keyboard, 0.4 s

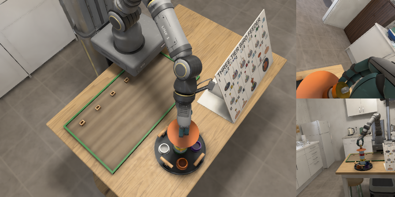R 72 734 281, 1 100 1, -18 1 -98, 23, tips 12 22 104, 20 58 105, 6 58 104. Base. Camera 1001, -6 88 47, 100 7 0

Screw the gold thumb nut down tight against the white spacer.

> d1 e37 x15 thumb 1 -1 0
